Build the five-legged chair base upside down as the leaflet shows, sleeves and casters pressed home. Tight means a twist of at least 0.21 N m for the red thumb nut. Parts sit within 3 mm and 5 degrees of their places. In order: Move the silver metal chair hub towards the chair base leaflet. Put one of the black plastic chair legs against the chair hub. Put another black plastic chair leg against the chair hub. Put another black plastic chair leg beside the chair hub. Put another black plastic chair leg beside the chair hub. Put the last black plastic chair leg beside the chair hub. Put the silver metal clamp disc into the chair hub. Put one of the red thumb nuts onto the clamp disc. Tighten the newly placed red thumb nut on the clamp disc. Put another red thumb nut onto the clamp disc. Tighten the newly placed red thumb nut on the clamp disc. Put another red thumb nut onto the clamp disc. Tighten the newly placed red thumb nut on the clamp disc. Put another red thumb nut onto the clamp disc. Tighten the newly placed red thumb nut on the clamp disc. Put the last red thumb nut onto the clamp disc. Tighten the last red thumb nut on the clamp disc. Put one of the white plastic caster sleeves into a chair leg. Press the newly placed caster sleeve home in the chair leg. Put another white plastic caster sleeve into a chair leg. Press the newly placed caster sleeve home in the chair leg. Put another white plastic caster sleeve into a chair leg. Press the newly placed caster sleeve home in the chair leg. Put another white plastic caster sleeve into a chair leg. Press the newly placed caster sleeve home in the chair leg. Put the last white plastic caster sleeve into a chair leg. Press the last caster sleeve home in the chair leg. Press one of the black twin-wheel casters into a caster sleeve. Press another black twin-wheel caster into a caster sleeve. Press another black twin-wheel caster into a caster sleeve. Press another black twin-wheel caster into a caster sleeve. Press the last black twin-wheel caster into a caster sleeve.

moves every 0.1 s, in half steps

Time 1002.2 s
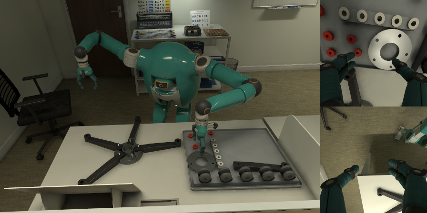C534 R379672561500600500600500503067t500457645i512541647m488542647e388613635 L547699450500600502508502400085t500552645i512449647m488449646e612637487

L601498472499506498500
L601496472497506499500
L599498473498506501500
L599498473500506500500
L599498473500506500500
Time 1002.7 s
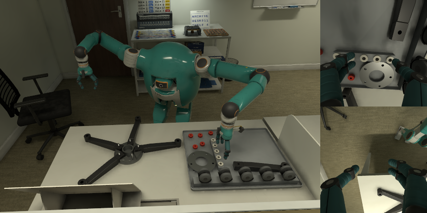C534 R379672561500600500600500503067t500457645i512541647m488542647e388613635 L575699443500600501503501400085t500552645i512449647m488449646e623630498

L599498473499506498500
L600498475499506498500
L599498473498506501500
L598498474498506501500
L588502477499506498500
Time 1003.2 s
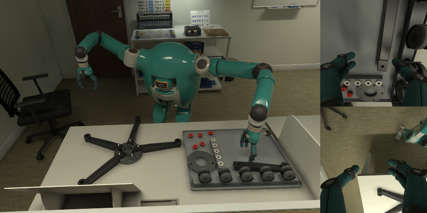C534 R379672561500600500600500503067t500457645i512541647m488542647e388612635 L603698435499600501497501400085t500552645i512449647m488449646e628625504

L572508481499506498500
L542516489
L516520496
hold
L500504500
